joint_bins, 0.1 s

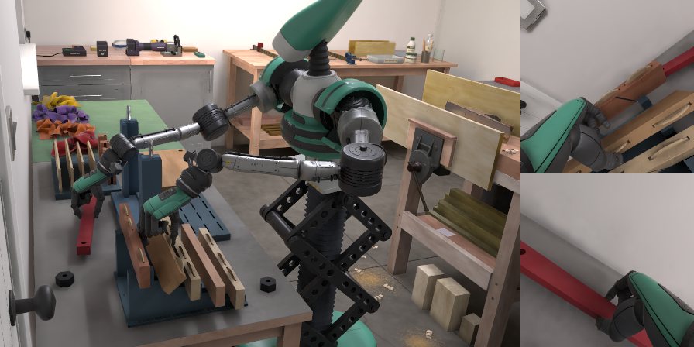R joints 69 0 -49 40 18 -62 43, 716 -53 46, 0 1 -100, 99 -13 0, 15, tips 15 25 124, 15 66 125, 7 44 63, -10 41 57, -22 41 51. L joints 79 68 -76 101 57 -55 42, 590 319 142, 7 0 -100, -100 -2 -7, 31, tips 15 -10 126, 15 -69 126, 6 -44 74, -10 -40 66, -22 -39 60. Torso joints 241. Base. Camera 794 1398 737, -36 -86 -36, -93 36 6

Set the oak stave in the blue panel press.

128 128 128 127 128 129 128 1 128 128 128 128 128 128 128 128 128 128 128 128 128 129 127 128 128 128 128 128 128 128 38 128 125 128 128 128 128 128 128 128 128 128 128 128 128 128 128 128 128 128
